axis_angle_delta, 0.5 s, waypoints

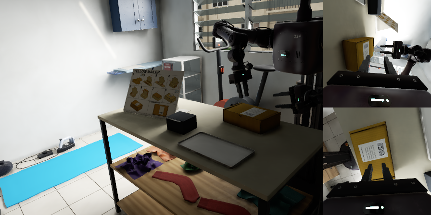R 459 -6 957, -8 21 -98, 100 -1 -8, 27. L 464 203 978, 12 -96 -26, 3 -26 97, 40. Base. Camera 1349 909 1337, -39 -86 -32, -89 44 -9

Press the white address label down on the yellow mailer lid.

right position: -1.6 -6.9 3.2; rotation: -0.01 1.00 0.00 0.6; gripper: 4.0
left position: 0.0 0.0 0.0; rotation: -0.53 0.84 0.10 0.1
base: 0.0 0.0 0.0
